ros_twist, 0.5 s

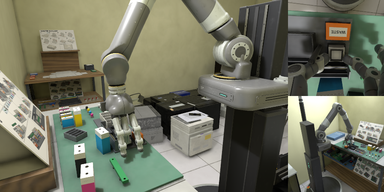R 522 -17 43, -2 4 -100, -13 99 4, 29, tips 0 -27 175, 30 94 176, 0 25 178, -30 94 176. Camera 650 628 394, -31 -91 -28, -94 33 -3

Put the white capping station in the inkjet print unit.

twist: {linear: {x: 0.000, y: 0.000, z: 0.000}, angular: {x: 0.00, y: 0.00, z: 0.00}}
gripper: {position: 0.036}
thumb: {thumb_x: 0.000, thumb_y: -0.075, thumb_z: 0.031}
index: {index_x: 0.000, index_y: 0.000, index_z: 0.000}
middle: {middle_x: 0.000, middle_y: 0.105, middle_z: 0.056}
ring: {ring_x: 0.000, ring_y: 0.000, ring_z: 0.000}
